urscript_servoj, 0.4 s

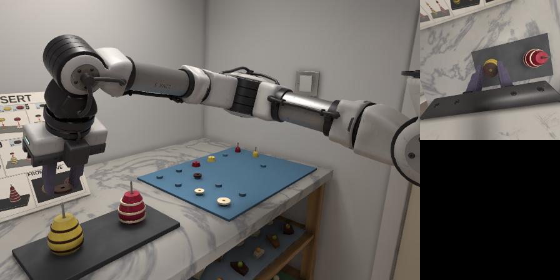R joints 3 96 -80 97 -109 99 88, 699 378 142, 43 3 -90, 6 -100 0, 31. Torso joints 618. Base. Camera 174 530 352, 70 -67 -25, -69 -72 2
servoj([0.0536, 1.6755, -1.3959, 1.6908, -1.8954, 1.7237, 1.5288])
rq_move(183)
set_torso([0.618])
set_base([0.000, 0.000, 0.0000])

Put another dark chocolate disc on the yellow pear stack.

servoj([0.0443, 1.6647, -1.4098, 1.6904, -1.9089, 1.7119, 1.5395])
rq_move(188)
